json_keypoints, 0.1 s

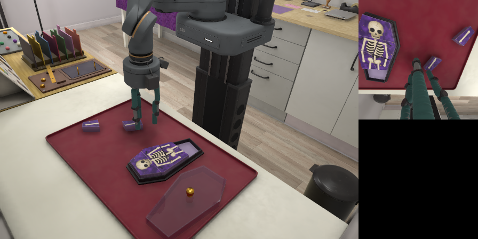R 466 136 65, 0 0 -100, 76 -65 0, 50. Camera 874 706 585, -56 -57 -60, -73 68 4
{"arm": {"points": [465.6, 136.0, 185.0, 439.3, 159.3, 65.0, 493.0, 113.6, 65.1]}}

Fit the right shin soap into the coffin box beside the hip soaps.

{"arm": {"points": [466.3, 98.4, 176.0, 436.3, 117.3, 56.2, 495.3, 79.8, 55.9]}}
